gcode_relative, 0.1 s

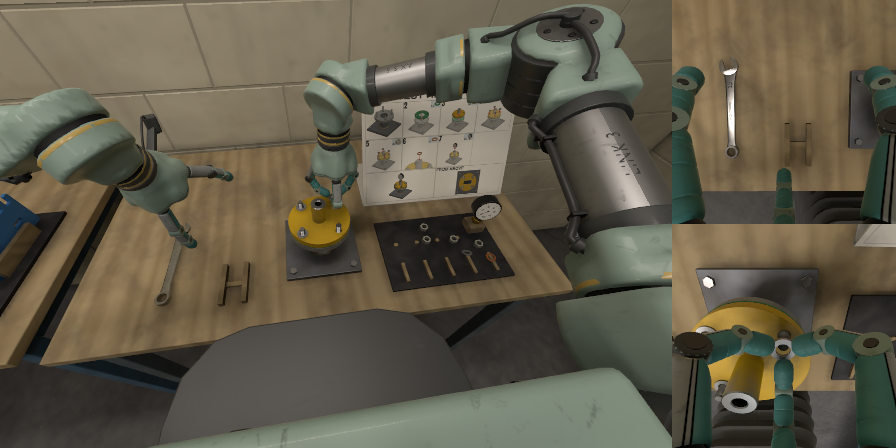R 517 -65 954, 1 0 -100, -50 -86 0, 17, tips 0 -18 133, 14 8 133, -14 8 132. L 478 215 1030, 48 0 -88, 43 -87 23, 142, tips 0 82 147, 71 -41 147, -71 -41 147. Base. Head -8 52. Camera 101 -10 1391, 61 -9 -79, -14 -99 0

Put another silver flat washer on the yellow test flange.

T1 G91 G1 X0.3 Y0.2 Z-2.7 A0.0 B0.0 C0.0 S2.6
T2 G91 G1 X0.0 Y0.0 Z0.0 A0.0 B0.0 C0.0 S141.7
